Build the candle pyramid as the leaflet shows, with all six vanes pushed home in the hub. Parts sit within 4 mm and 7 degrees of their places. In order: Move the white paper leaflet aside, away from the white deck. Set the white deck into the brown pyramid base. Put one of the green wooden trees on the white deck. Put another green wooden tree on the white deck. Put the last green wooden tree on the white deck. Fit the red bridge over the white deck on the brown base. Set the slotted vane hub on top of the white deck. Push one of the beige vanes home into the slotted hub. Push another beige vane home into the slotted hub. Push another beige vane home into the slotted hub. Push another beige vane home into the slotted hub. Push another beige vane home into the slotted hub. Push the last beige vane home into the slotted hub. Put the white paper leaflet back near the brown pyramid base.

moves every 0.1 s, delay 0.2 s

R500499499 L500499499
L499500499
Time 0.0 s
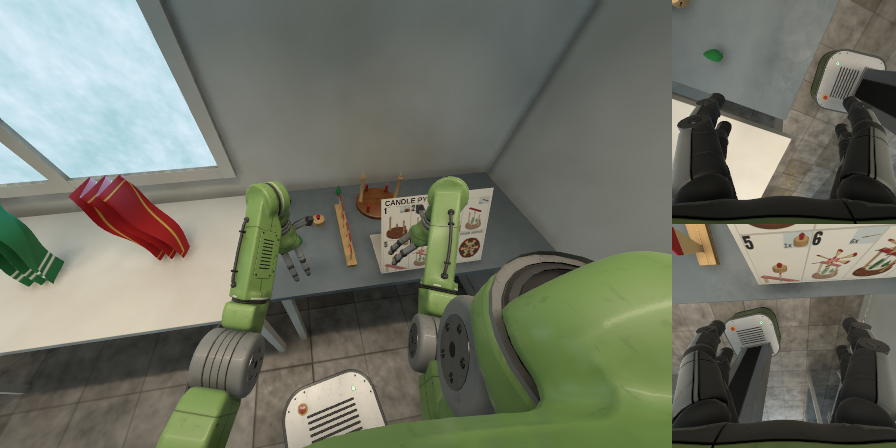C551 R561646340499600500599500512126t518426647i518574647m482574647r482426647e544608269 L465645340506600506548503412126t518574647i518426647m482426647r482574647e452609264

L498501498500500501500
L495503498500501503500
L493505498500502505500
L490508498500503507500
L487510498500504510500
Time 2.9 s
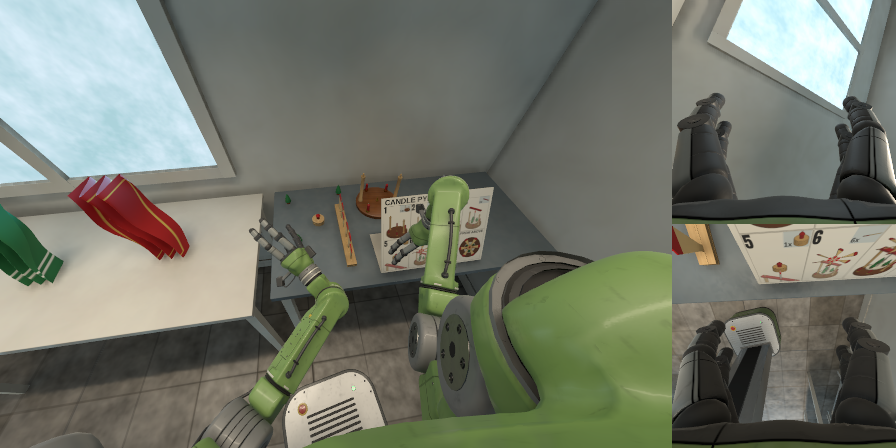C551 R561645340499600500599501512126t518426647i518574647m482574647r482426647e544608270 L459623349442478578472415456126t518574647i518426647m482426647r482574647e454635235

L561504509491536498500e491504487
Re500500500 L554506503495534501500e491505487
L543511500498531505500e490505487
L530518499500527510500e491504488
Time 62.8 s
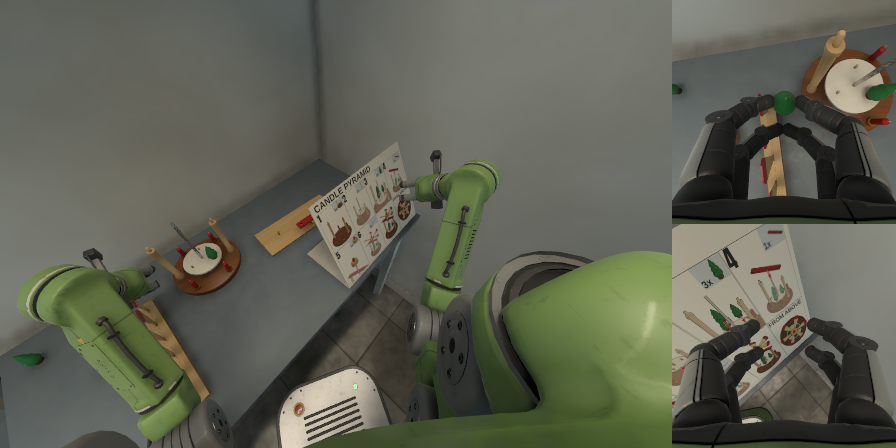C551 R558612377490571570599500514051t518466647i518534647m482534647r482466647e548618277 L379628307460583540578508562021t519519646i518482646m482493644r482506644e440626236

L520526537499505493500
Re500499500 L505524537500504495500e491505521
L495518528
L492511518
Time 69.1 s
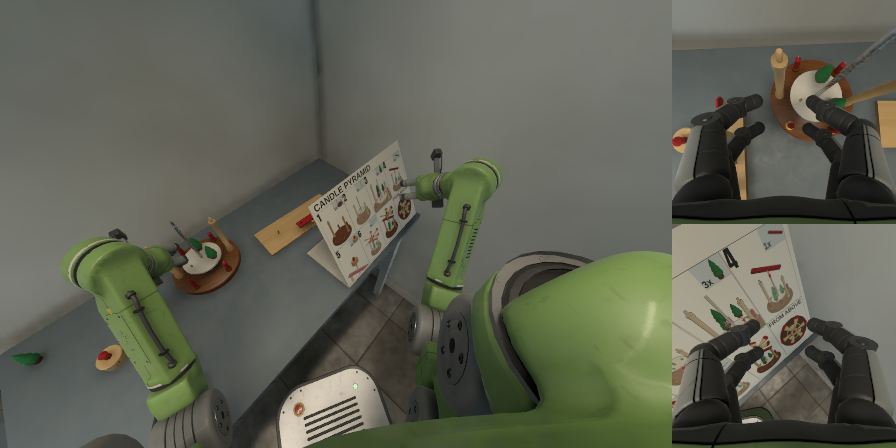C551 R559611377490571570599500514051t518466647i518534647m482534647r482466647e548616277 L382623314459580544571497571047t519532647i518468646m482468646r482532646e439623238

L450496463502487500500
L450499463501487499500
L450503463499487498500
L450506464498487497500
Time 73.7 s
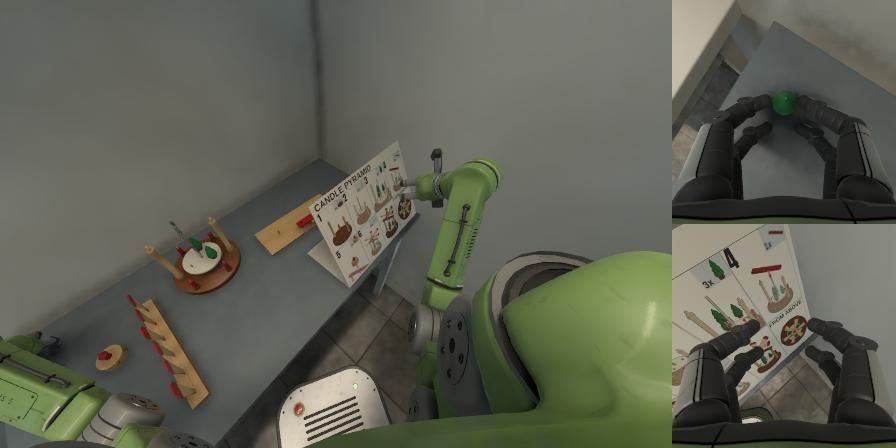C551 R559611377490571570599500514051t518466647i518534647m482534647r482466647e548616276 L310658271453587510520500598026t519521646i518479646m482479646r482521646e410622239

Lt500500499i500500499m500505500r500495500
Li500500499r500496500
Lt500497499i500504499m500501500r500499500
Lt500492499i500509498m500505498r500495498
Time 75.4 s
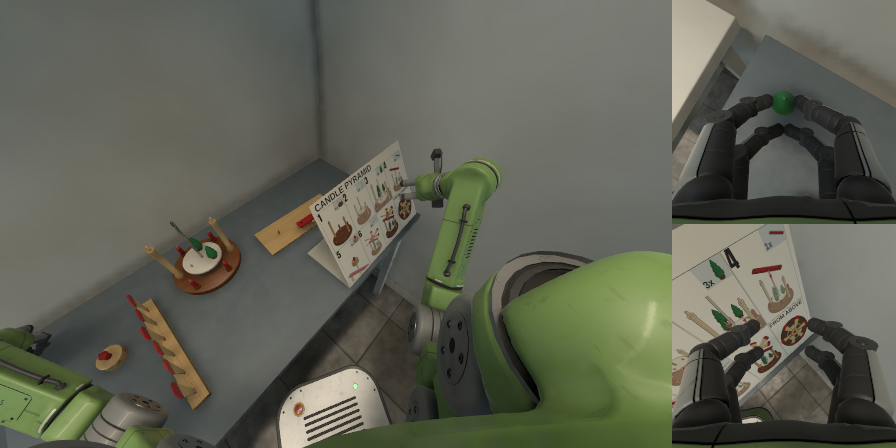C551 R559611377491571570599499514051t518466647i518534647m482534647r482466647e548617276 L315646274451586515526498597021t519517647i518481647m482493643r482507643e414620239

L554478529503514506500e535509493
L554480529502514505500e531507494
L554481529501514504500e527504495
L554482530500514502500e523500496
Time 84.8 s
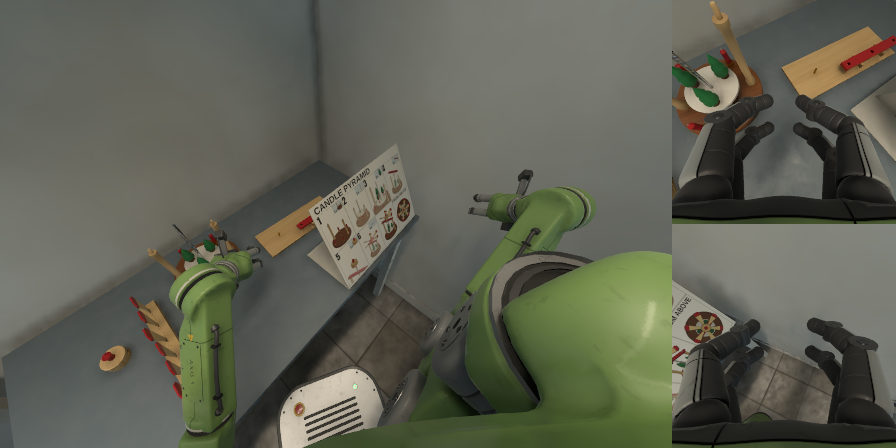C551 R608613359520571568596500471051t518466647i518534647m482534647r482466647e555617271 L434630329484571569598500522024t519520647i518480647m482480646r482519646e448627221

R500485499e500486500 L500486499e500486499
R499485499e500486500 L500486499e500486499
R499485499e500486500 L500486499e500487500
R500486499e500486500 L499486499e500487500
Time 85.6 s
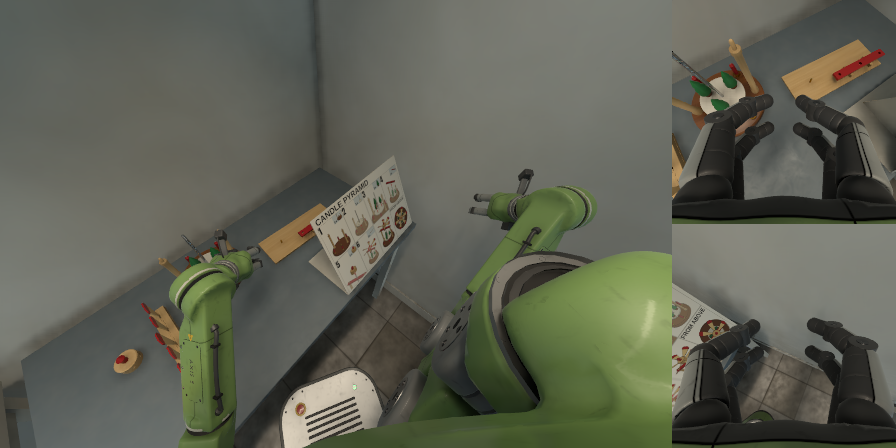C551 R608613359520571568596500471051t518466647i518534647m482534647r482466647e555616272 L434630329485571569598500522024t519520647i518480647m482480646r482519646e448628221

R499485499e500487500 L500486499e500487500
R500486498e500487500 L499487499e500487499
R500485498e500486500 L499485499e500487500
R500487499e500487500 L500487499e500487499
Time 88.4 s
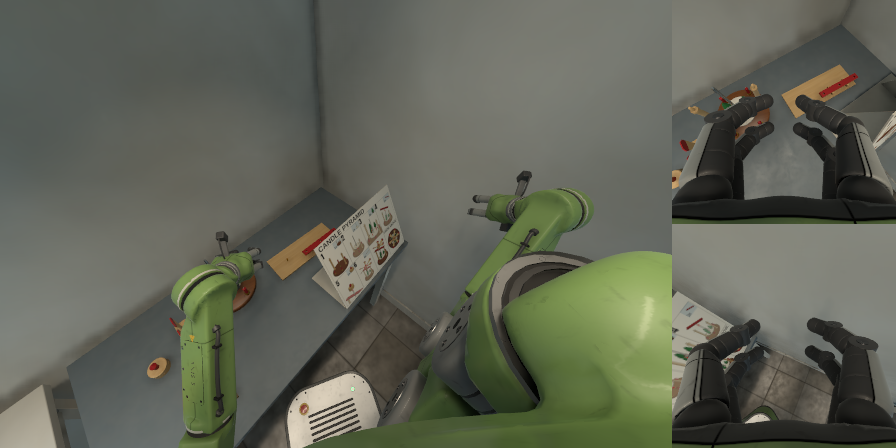C551 R608614359520571568596500471051t518466647i518534647m482534647r482466647e554617271 L434632329485571569598500522024t519520647i518480647m482480646r482519646e448627220

B503501511
L499499499 B505503521
B507504530
B509505540
B511506549
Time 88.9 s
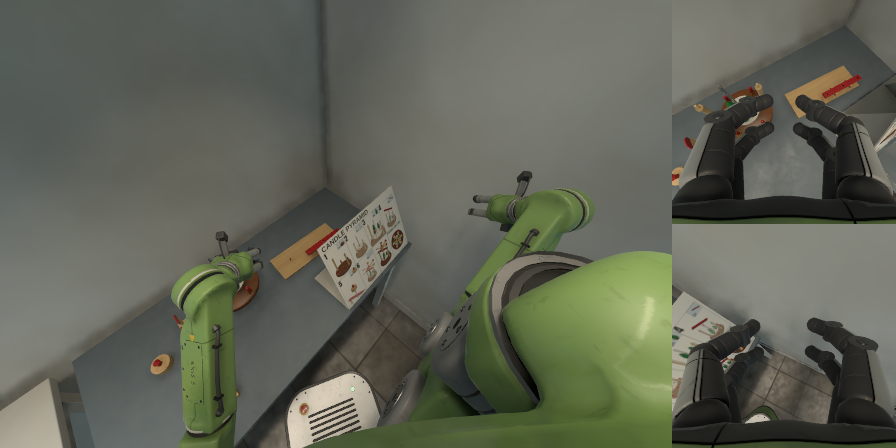C551 R608614359520571568596500471051t518466647i518534647m482534647r482466647e554617271 L434631329484571569598500522024t519520647i518480647m482480646r482520646e447627221

B513508557
B514509563
B515510569
B516510574
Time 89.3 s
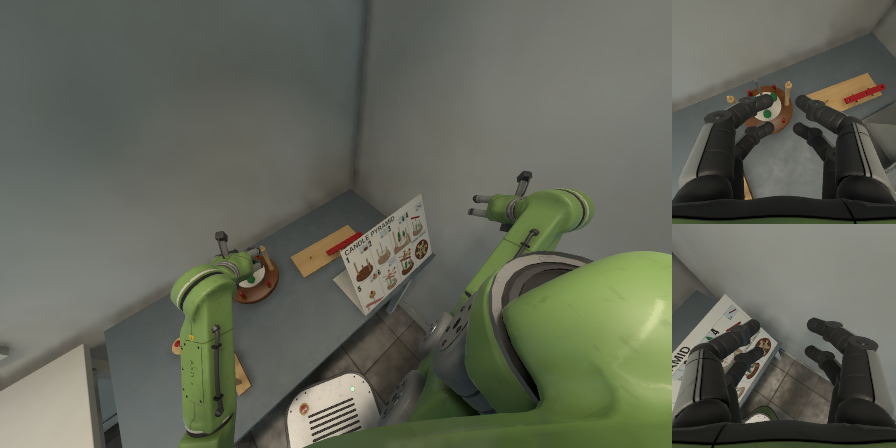C551 R608614358520571568596500471051t518466647i518534647m482534647r482466647e554617271 L434631329484571569598500522024t519520647i518480647m482480646r482520646e447627220

B518511579
B519511583
B519511584
B519512585
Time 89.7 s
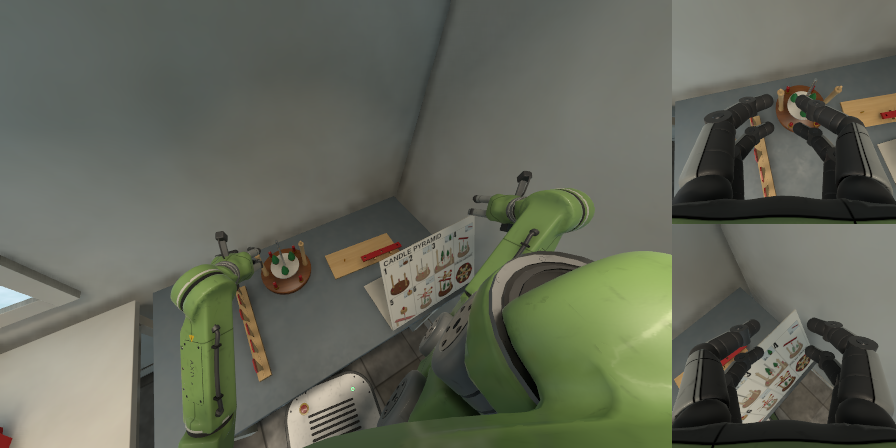C551 R608614359520571568596500471051t518466647i518534647m482534647r482466647e554617271 L434631329484571569598500522024t519520647i518480647m482480646r482520646e447627220

B518512584
B518512583
B518511580
B517510576
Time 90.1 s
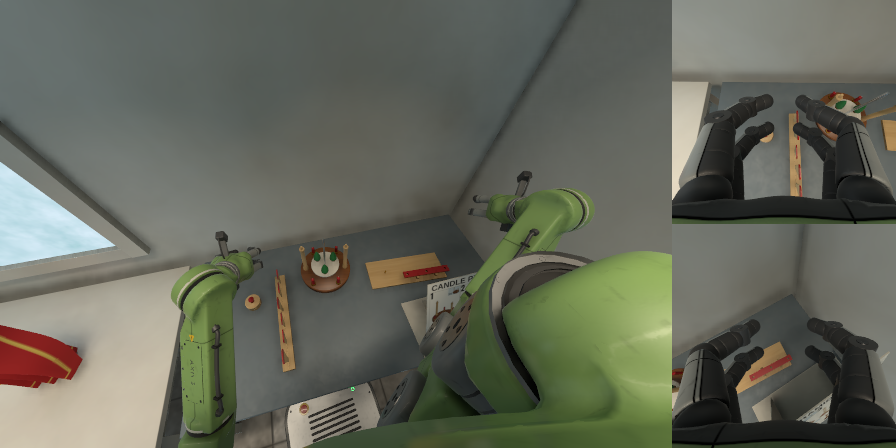C551 R608614358520571568596500471051t518466647i518534647m482534647r482466647e552617273 L434632329485571569598500522024t519520647i518480647m482480646r482520646e447627219

B516510572
B514509566
B514508560
B512507552
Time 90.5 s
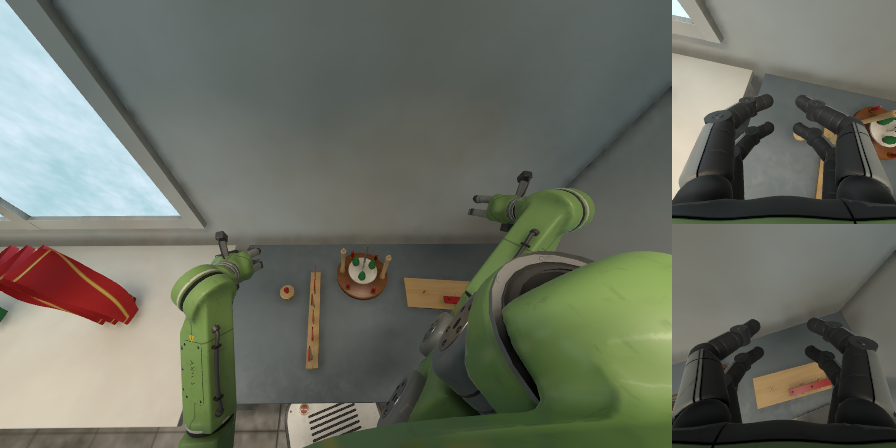C551 R608614358520571568596500471051t518466647i518534647m482534647r482466647e555617271 L434632329485571569598500522024t519520647i518480647m482480646r482520646e448627220

B510506543
B507504534
B505503525
B504502516
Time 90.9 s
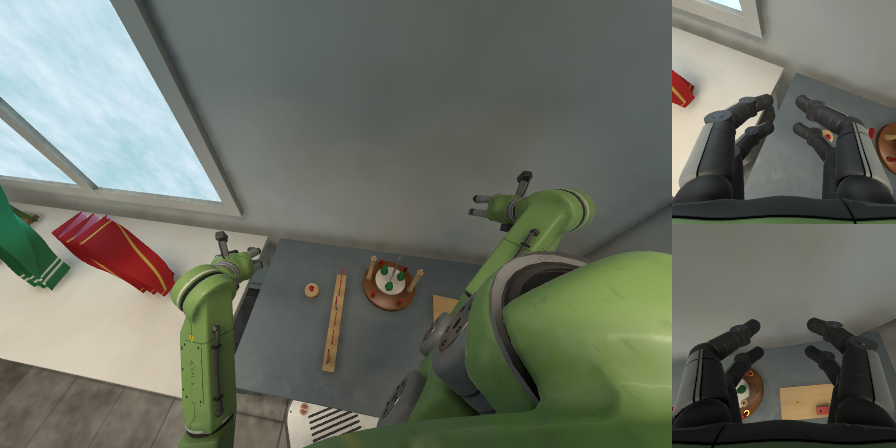C551 R608614358521571568596500471051t518466647i518534647m482534647r482466647e554617271 L434632329485571569598500522024t519520647i518480647m482480646r482520646e448627219

hold
hold
hold
hold
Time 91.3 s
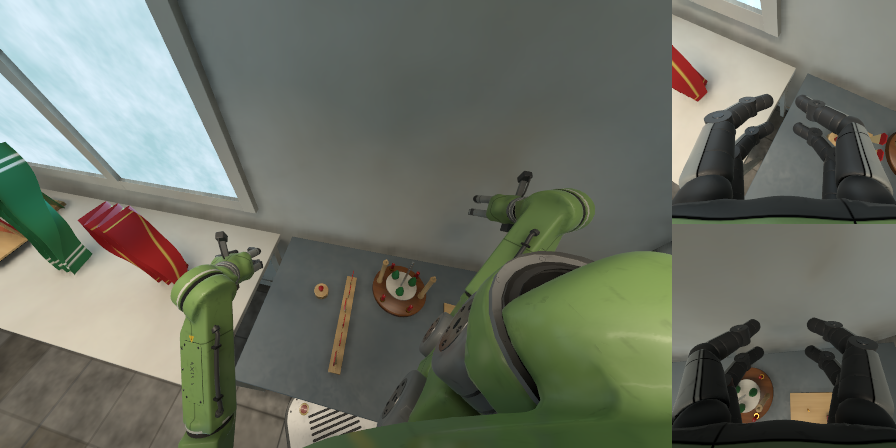C551 R608614358521571568596500471051t518466647i518534647m482534647r482466647e555617271 L434632329485571569598500522024t519520647i518480647m482480646r482520646e448627220

hold
hold
R504506490500505501500
R510514481499511503500
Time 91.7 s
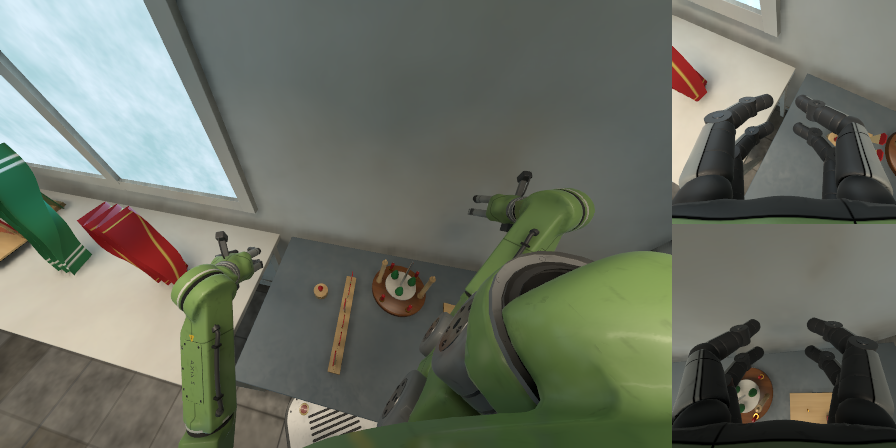C551 R608614358520571568596500471051t518466647i518534647m482534647r482466647e554617271 L434632329485571569598500522024t519520647i518480647m482480646r482520646e448627220

R517524470498517505500
R522530462498522506500
R525535457499525507500
R526537456499526508500
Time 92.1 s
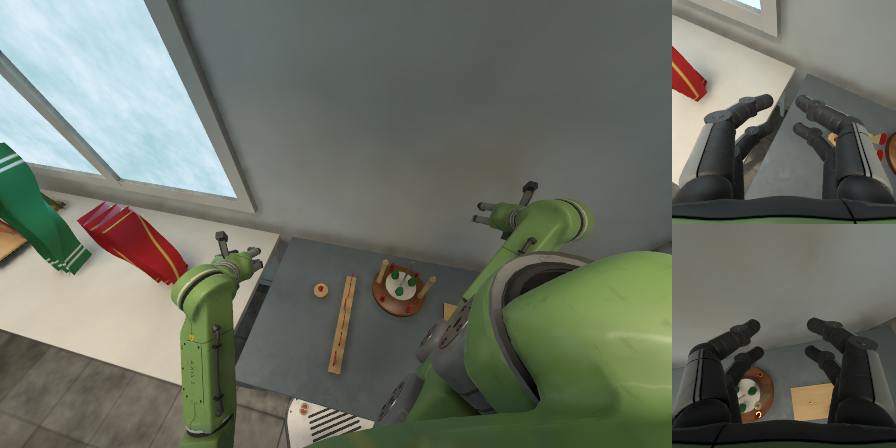C551 R612620352527573563591503458051t518466647i518534647m482534647r482466647e552619267 L434632329485571569598500522024t519520647i518480647m482480646r482520646e448627220

R526538457499526509500
R526539457499526510500
R526540458499525512500
R526541458498525513500
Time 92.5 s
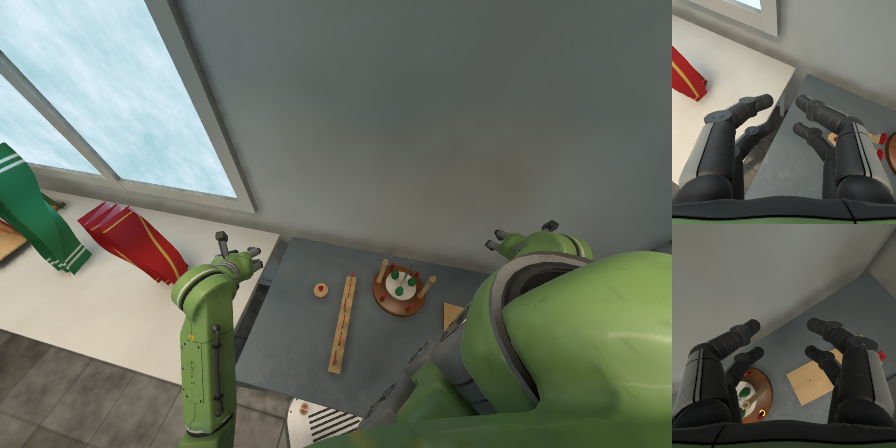C551 R625637332539578549565513425051t518466647i518534647m482534647r482466647e545623259 L434631329485571569598500522024t519520647i518480647m482480646r482520646e448627220

R526541459497524515500e510503504
R526542460496524516500e518502507
R527542461494524518500e528499510
R526543462493524520500e536496511
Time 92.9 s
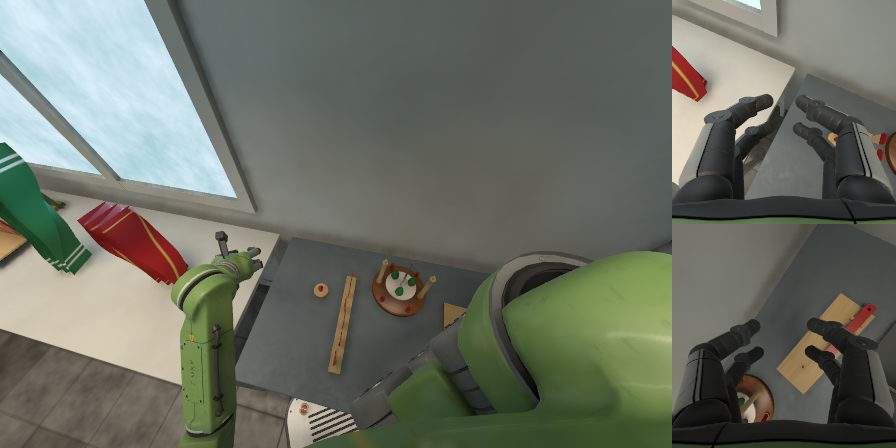C551 R634653316538586535536521409051t518466647i518534647m482534647r482466647e547623260 L434631329485571569598500522024t519520647i518480647m482480646r482520646e448627220

R525544463491524521500
R524546465490523521500
R520544470490519517500
R516541476491515513500
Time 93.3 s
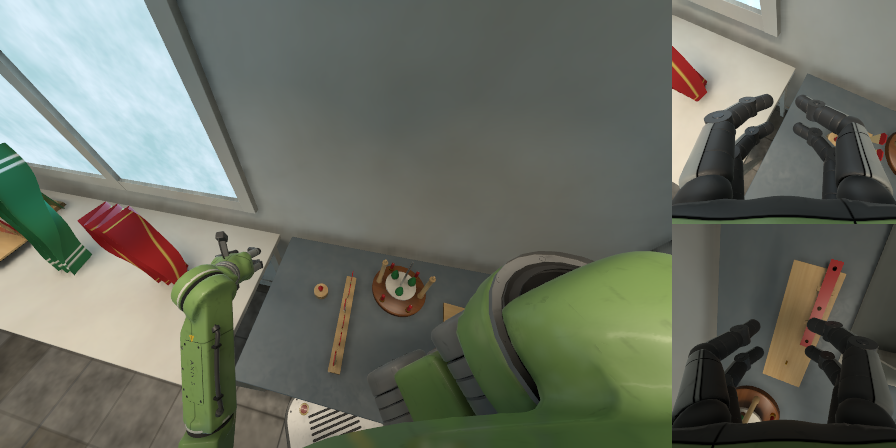C551 R645672300520597515497516401051t518466647i518534647m482534647r482466647e561622264 L434632329485571569598500522024t519520647i518480647m482480646r482520646e448627220

R510533485494510508500
R505523492497506503500
R500513497
R499507499
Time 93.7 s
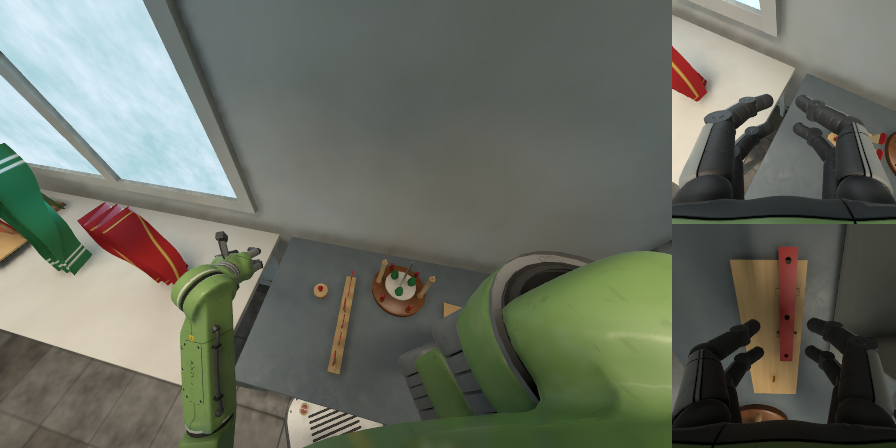C551 R651690289500600501473501404051t518466647i518534647m482534647r482466647e577620267 L434632329485571569598500522024t519520647i518480647m482480646r482520646e447627220

hold
R500500500500500500500
hold
hold
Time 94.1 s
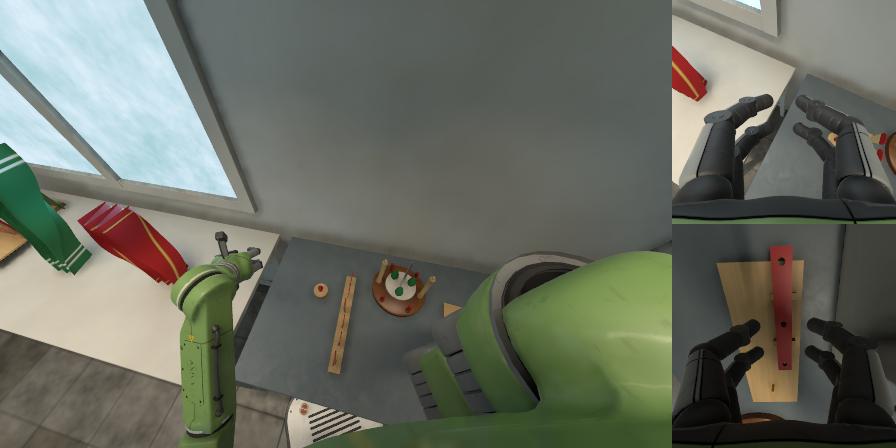C551 R652694288500600500471500404051t518466647i518534647m482534647r482466647e578621267 L434632329485571569598500522024t519520647i518480647m482480646r482520646e448627220

hold
hold
hold
hold
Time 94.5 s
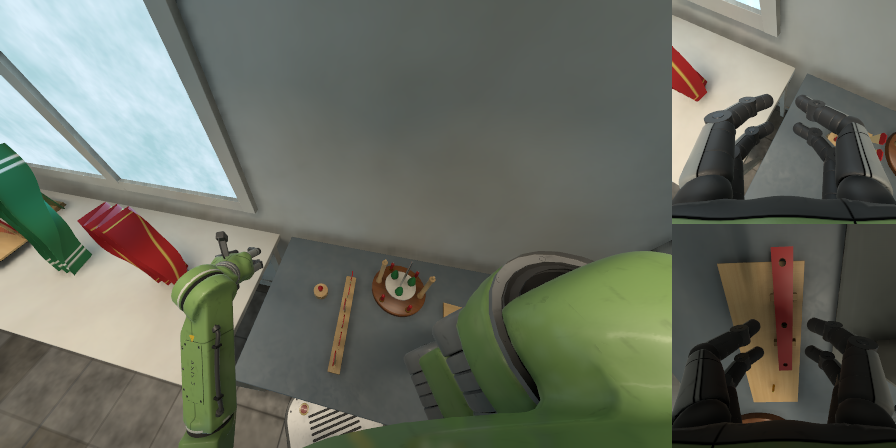C551 R651694288500600500471500404051t518466647i518534647m482534647r482466647e578621267 L434632329484571569598500522024t519520647i518480647m482480646r482520646e447627220

R499499500
R499499500
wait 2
R499508499t500505500i500495500m500495500r500505500
R499517499
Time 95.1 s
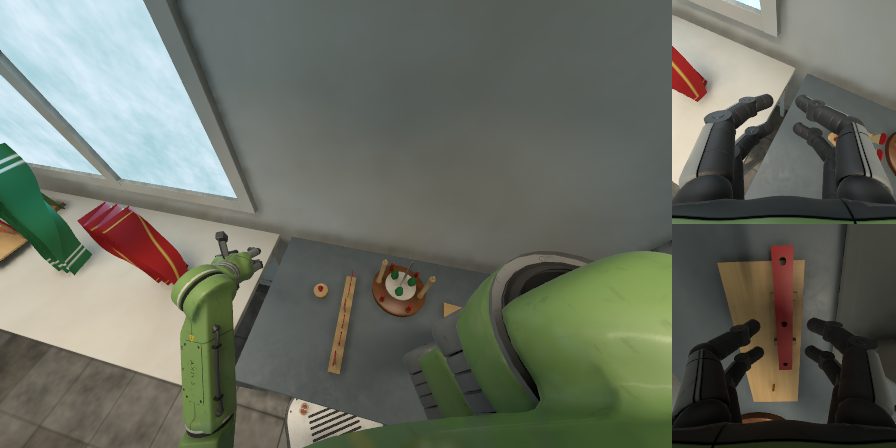C551 R651694289500600500471500404051t518466647i518534647m482534647r482466647e578621267 L434632329484571569598500522024t519520647i518480647m482480646r482520646e448627220

R499523499t500505500i500495500m500495500r500505500
R500521500t500501500i500498500m500498500r500502500
R499517500t500509498i500486497m500486497r500514497
R499512499t500502500i500497500m500497500r500503500
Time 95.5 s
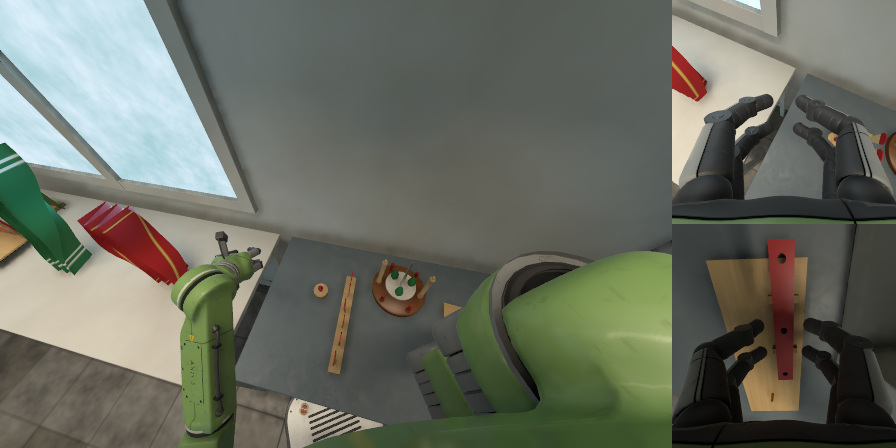C551 R652701288500600500471500404042t518471647i518529647m482529647r482471647e579622267 L434632329485571569598500522024t519520647i518480647m482480646r482520646e448627220

R499508499t500509498i500487497m500487497r500512497
R499504499t500498501i500504501m500504501r500496501
hold
Rm500507501
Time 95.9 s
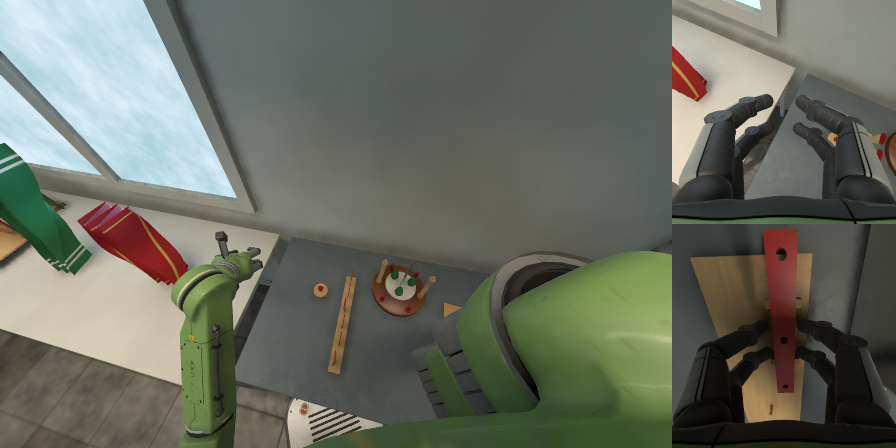C551 R651706289500600500471500404027t518477645i518520645m482520645r482479645e580623268 L434632329485571569598500522024t519520647i518480647m482480646r482520646e448627220

Rm500503501
hold
hold
R500500500500499500500t500502499i500497499m500497499r500503499
Rt500508498i500489497m500488497r500511497
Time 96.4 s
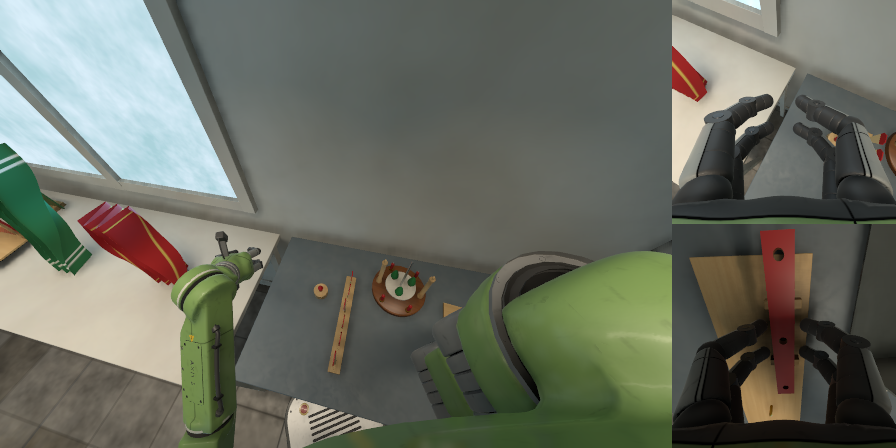C551 R651706288500600500471500404035t518474647i518526646m482526647r482474646e580623268 L434632329485571569598500522024t519520647i518480647m482480646r482520646e448627220

Rt500505500i500495500m500495500r500505500
Rt500505501i500497501m500496501r500503501
Rt500499501i500501501m500499501r500500501
Rt500507497i500487496m500486495r500513496
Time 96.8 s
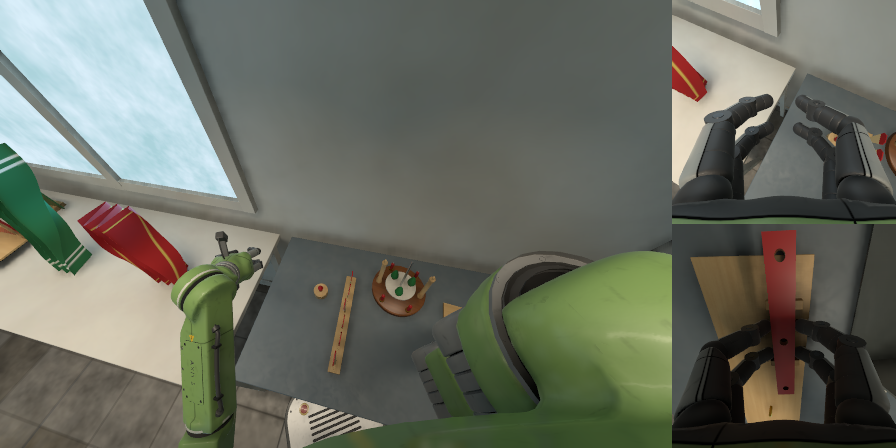C551 R652706289500600500472500404025t518479646i518520646m482521646r482479646e580623268 L434632329485571569598500522024t519520647i518480647m482480646r482520646e448627220

Rt500516493i500475489m500474488r500524489
Rt500520491i500471486m500470485r500530486
Ri500473487m500472486r500529486
hold
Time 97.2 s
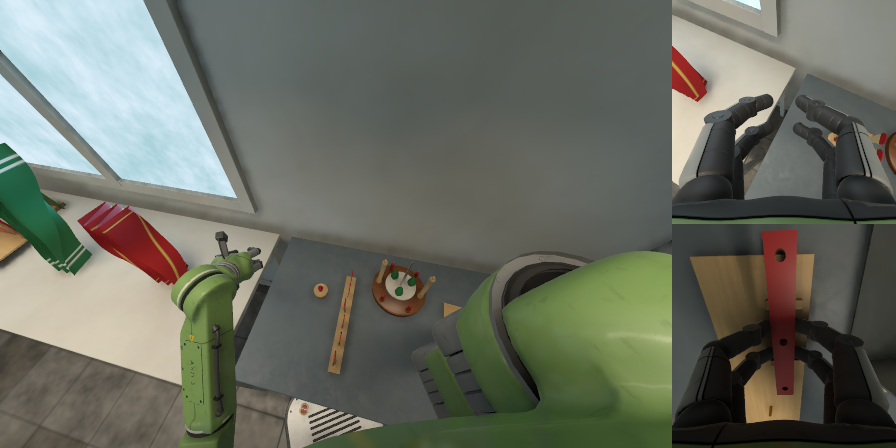C551 R651707289500600500472500404020t518481645i518517645m482518645r482481645e580623268 L434632329485571569598500522024t519520647i518480647m482480646r482520646e448627220

hold
R499489500
R497479502500499499500
R492472509501494497500
R484471519503488495500
R476471531505481492500e465508497
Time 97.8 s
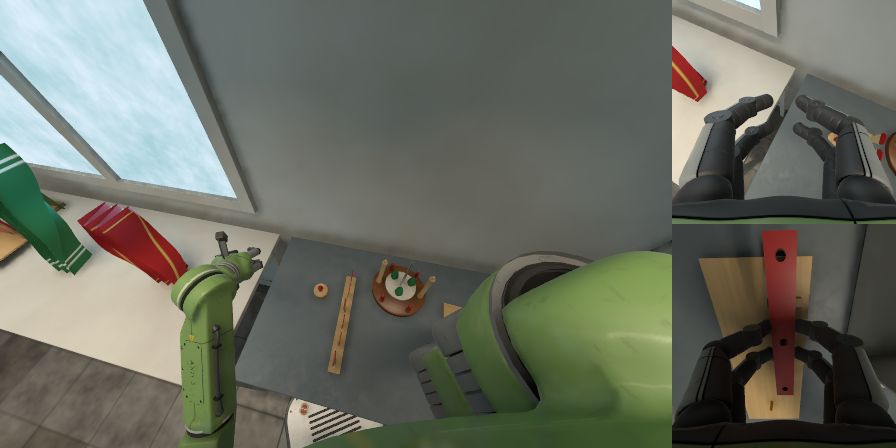C551 R651702289501600500472500404020t518481645i518517645m482517645r482482645e578623268 L434632329484571569598500522024t519520647i518480647m482480646r482520646e447627220

R470474540506476489500
R466479546506473486500
R465481548506471484500
R464484548504471484500
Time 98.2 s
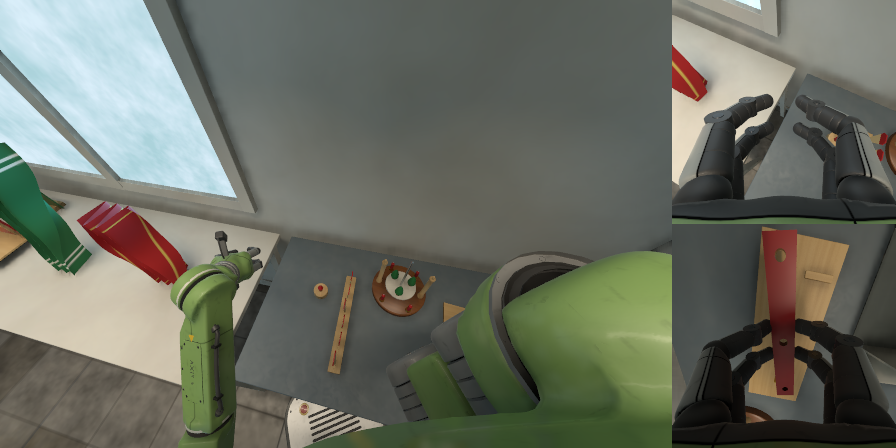C551 R643691301511599507497508400020t518481645i518517645m482517645r482482645e565625267 L434631329484571569598500522024t519520647i518480647m482480646r482520646e448627220

R465485547503472483500
R468487544502475483500
R471489538501478485500
R478491528501484488500
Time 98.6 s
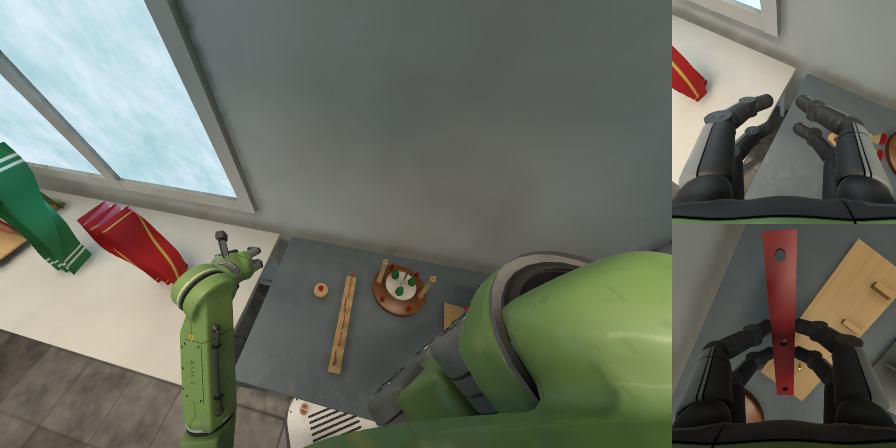C551 R629683321529593521539509408020t518481645i518517645m482517645r482482645e550628263 L434631329484571569598500522024t519520647i518480647m482480646r482520646e448627220

R485494519501489492500
R493497509
R498499502500498499500
hold
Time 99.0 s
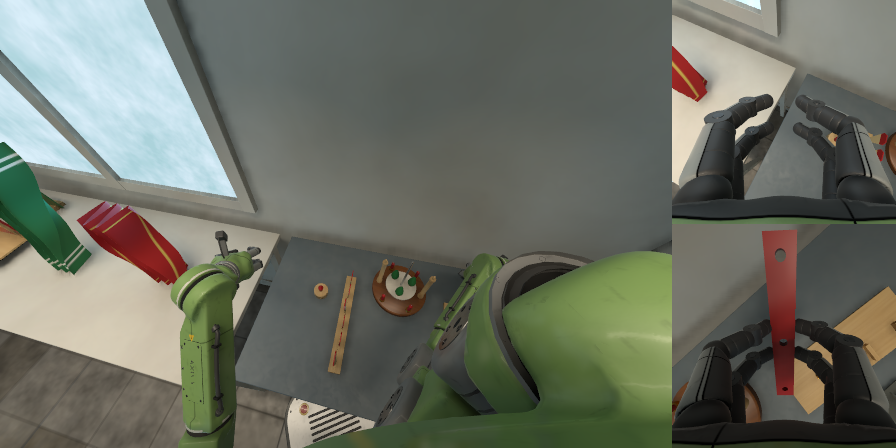C551 R620679334539587530561500421020t518481645i518517645m482517645r482482645e544629259 L434631329484571569598500522024t519520647i518480647m482480646r482520646e448627220

hold
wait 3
R501500499
hold
hold
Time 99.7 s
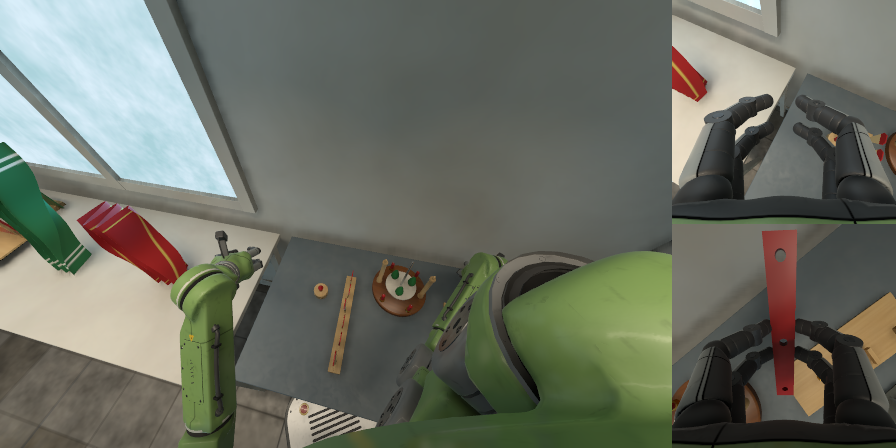C551 R620679335539587530562499422020t518481645i518517645m482517645r482482645e544629259 L434631329485571569598500522024t519520647i518480647m482480646r482520646e448627220

R499499499
hold
B496502500
B486508499
B473516498
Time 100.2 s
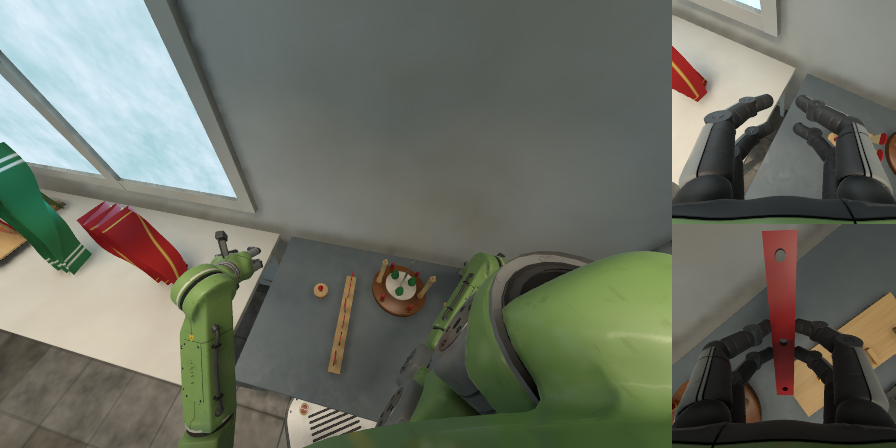C551 R620679335539587530562499422020t518481645i518517645m482517645r482482645e544629259 L434631329485571569598500522024t519520647i518480647m482480646r482520646e448627220

B461523497
B453527496
B452528496
B457525497
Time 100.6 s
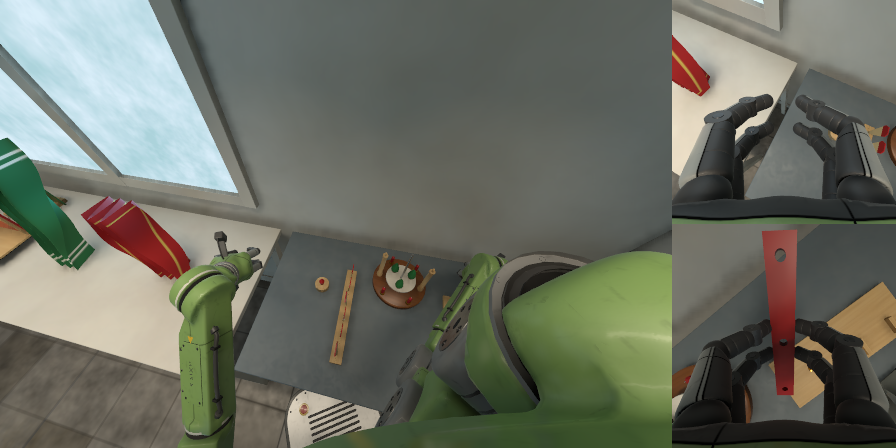C551 R619680333539587530562499422020t518481645i518517645m482517645r482482645e542629255 L434631327484571568598500522024t519520647i518480647m482480646r482520646e447627216

R501501504500500500500 B467519498
B482511498
hold
R501505507
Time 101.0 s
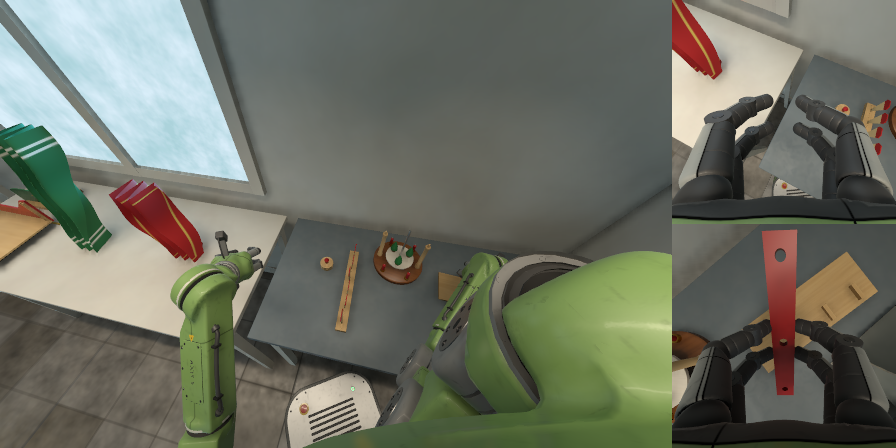C550 R620678337539586532562500422020t518481645i518517645m482517645r482482645e545630263 L434631330485570570598499522024t519520647i518480647m482480646r482520646e449628224

hold
hold
hold
R499496494
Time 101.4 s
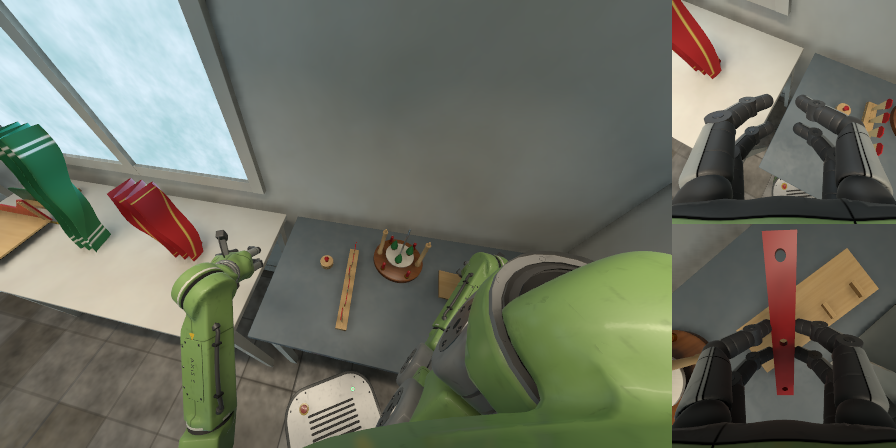C551 R620680335539587530562499422020t518481645i518517645m482517645r482482645e543629257 L434632329485571568598500522024t519520647i518480647m482480646r482520646e448627219

hold
hold
hold
hold
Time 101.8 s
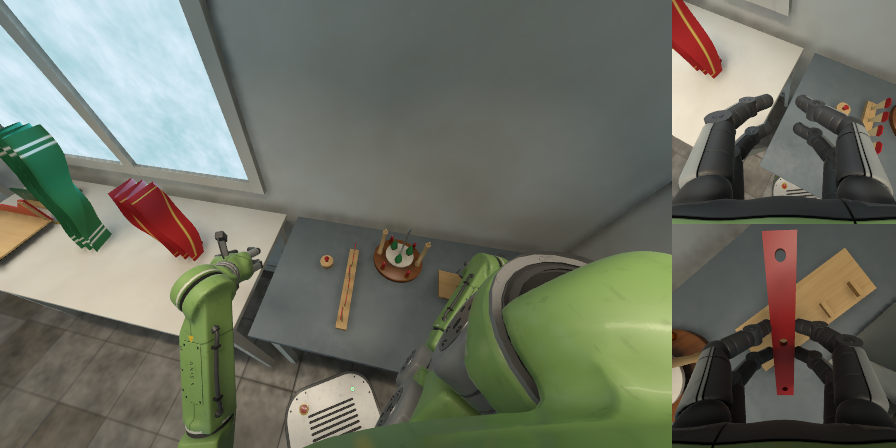C551 R620679336539587531562500422020t518481645i518517645m482517645r482482645e544629260 L434631329485571569598500522024t519520647i518480647m482480646r482520646e448627221

R494494506496494499500
R487486511492487498500
R479478518488479498500
R474476523486474498500m500473488r500529486
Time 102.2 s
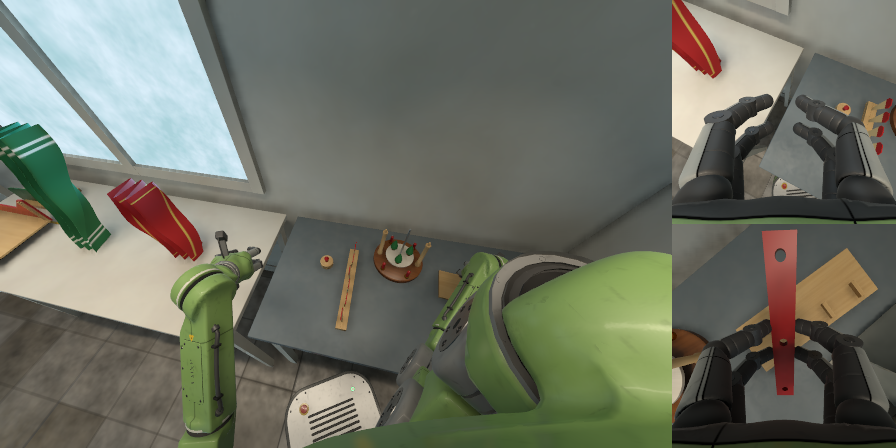C551 R619679336539587530564498424020t518481645i518517645m482517645r482482645e544629259 L434631329485571569598500522024t519520647i518480647m482480646r482520646e448627220

R473473527485471498500
R472474527484470499500
R472474526485469500500
R471475525486469500500
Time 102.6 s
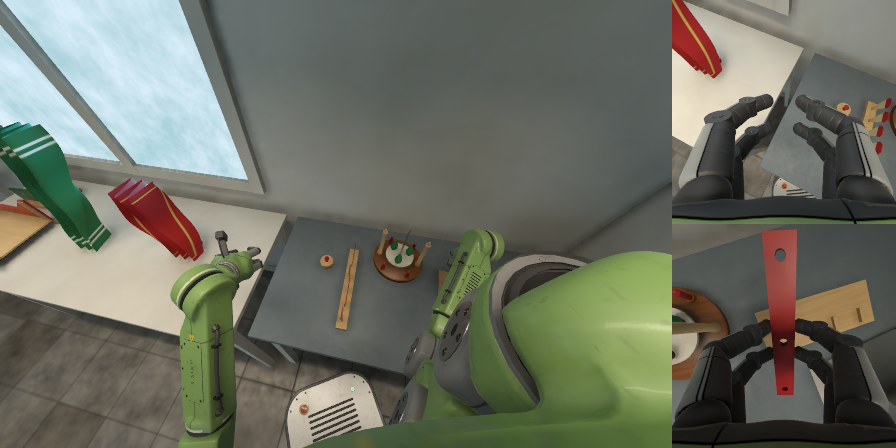C551 R609670345532591525586483452020t518481645i518517645m482518645r482482645e548626266 L434631329485571569598500522024t519520647i518480647m482480646r482520646e448627221

R471476524487469501500
R471478523488468501500
R471480522488468502500
R471482521489468503500
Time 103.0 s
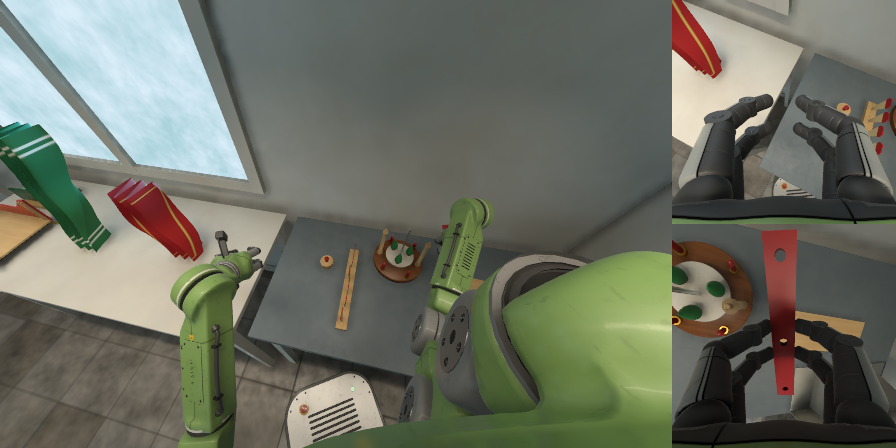C551 R597660356524596518597476498020t518481645i518517645m482518646r482482645e551620277 L434631329484571569598500522024t519520647i518480647m482480646r482520646e448627220

R471483519490468503500
R470485518491468503500
R470489516492468504500
R470492515492468505500e499489522
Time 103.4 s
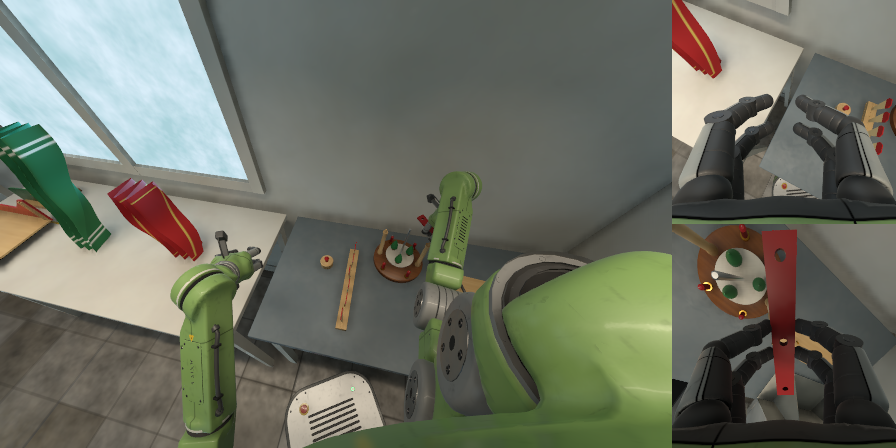C551 R583652366513599510584484551020t518481645i518517645m482518646r482482645e552611290 L434631329485571569598500522024t519520647i518480647m482480646r482520646e448627220

R470496514493468505500e498491521
R473500513494471505500e498493518
R481505509496479504500e498498514
R488508505498488503500
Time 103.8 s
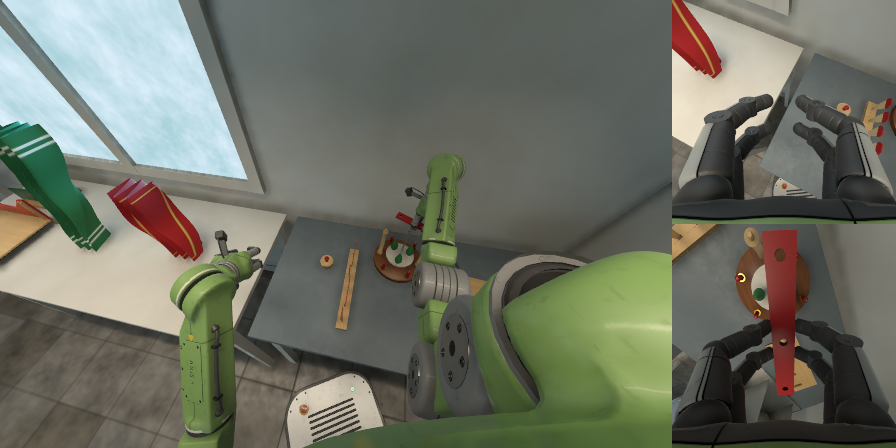C551 R571649372504600502553496585020t518481645i518517645m482518646r482482645e551606299 L434631329485571569598500522024t519520647i518480647m482480646r482520646e448627220

R494507501500494502500
R498504499
R500502498
hold
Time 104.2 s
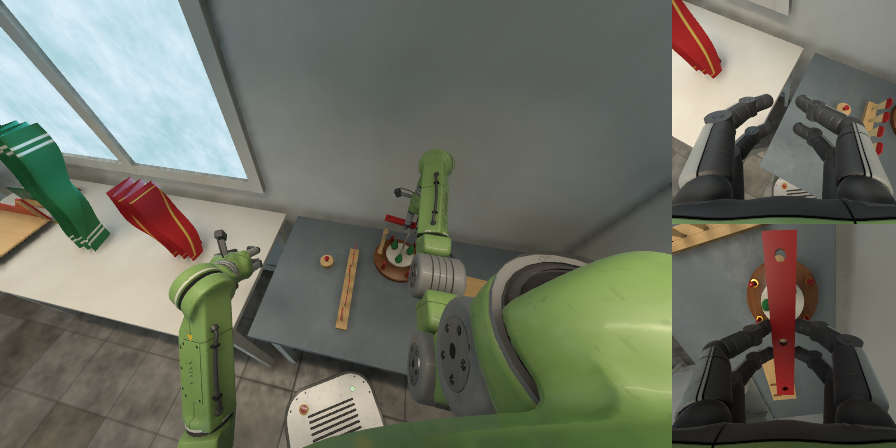C551 R566651374500600500538500593020t518481645i518517645m482518646r482482645e551606301 L434630329485571569598500522024t519520647i518480647m482480646r482520646e448627220

hold
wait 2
R499499498
R498500496
R498502495
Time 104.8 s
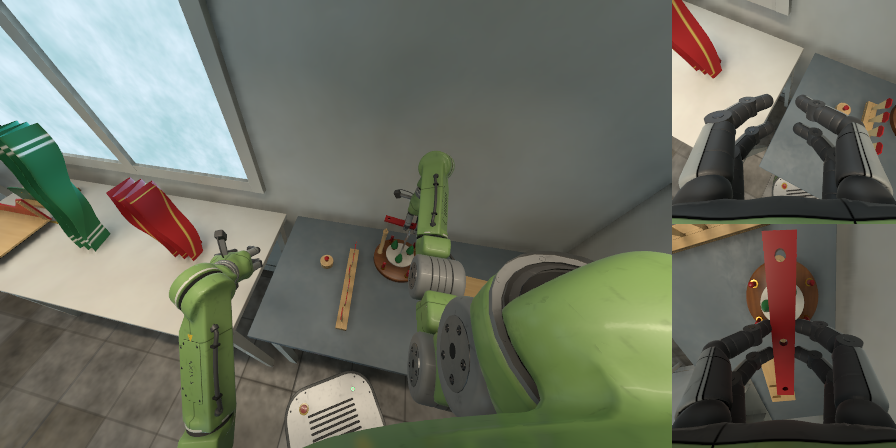C551 R566652374500600500538500593020t518481645i518517645m482518646r482482645e551607301 L434630329485571569598500522024t519520647i518480647m482480646r482520646e448627220

R499504497
R499505498
R499505499
R500505499
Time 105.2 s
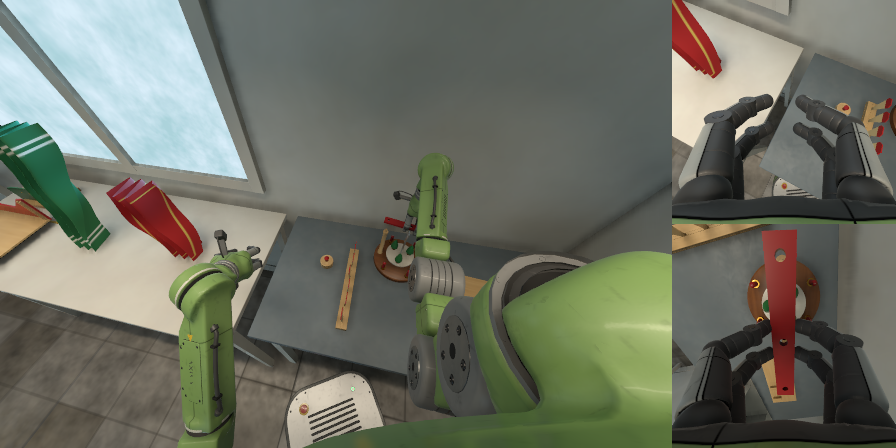C551 R566653373500600500538500593020t518481645i518517645m482518646r482482645e550608300 L434630329485571569598500522024t519520647i518480647m482480646r482520646e448627220

R500505499
R500505498
R499504498
R500504499
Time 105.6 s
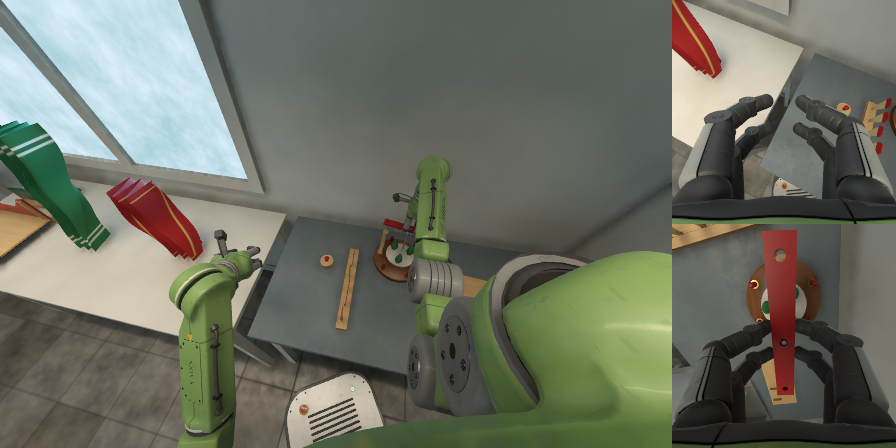C551 R566656373500600500538500593020t518481645i518517645m482518646r482482645e550609299 L434630329485571569598500522024t519520647i518480647m482480646r482520646e448627220

R500505499
R500505499
R499505499
R499504499
